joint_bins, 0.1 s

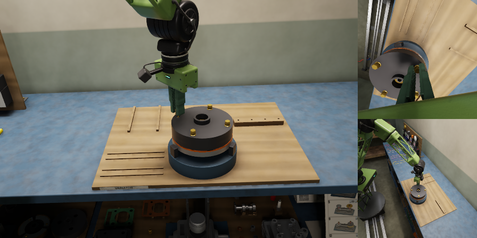R joints 4 30 106 0 43 -166, 798 -51 135, 0 0 -100, 31 95 0, 11. Torso joints 577. Base. Camera 218 -441 538, 71 48 -51, 54 -84 -4

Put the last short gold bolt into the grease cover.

128 128 129 128 127 128 1 128 128 128 128
